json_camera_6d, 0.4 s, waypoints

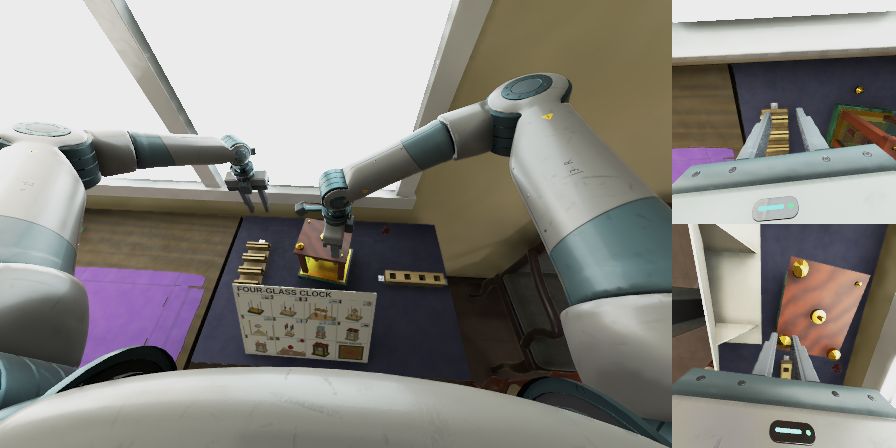R 1 79 690, 0 59 81, 16 -80 58, 25. L -290 -60 855, 0 59 81, 100 -4 2, 46. Base. Camera 1637, 0 -58 -81
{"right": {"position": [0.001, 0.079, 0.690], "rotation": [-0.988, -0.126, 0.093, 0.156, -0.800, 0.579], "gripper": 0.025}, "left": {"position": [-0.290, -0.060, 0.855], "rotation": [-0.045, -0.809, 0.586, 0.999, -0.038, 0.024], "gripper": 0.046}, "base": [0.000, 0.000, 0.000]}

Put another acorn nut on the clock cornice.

{"right": {"position": [0.000, 0.084, 0.699], "rotation": [-0.989, -0.122, 0.083, 0.147, -0.802, 0.579], "gripper": 0.015}, "left": {"position": [-0.289, -0.060, 0.854], "rotation": [-0.045, -0.809, 0.586, 0.999, -0.037, 0.025], "gripper": 0.046}, "base": [0.000, 0.000, 0.000]}
